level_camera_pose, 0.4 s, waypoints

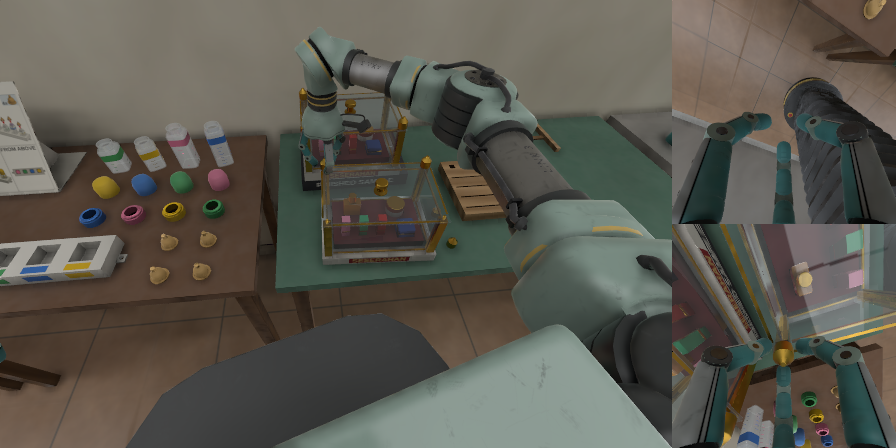R -27 463 554, 0 100 0, -71 0 -71, 32, tips 0 -24 146, 21 12 146, -22 12 147. L -418 365 65, 0 100 0, 46 0 89, 34, tips 0 25 146, 21 -13 147, -22 -13 147. Base. Camera 637, 0 79 62, 100 0 0
R493616388500600500429500429032t500500500i500500500m500500500 L396591266500600500546500589034t500500500i500500500m500500500 B500500500

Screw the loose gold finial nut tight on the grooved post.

R493616389500600500529500404032t500501500
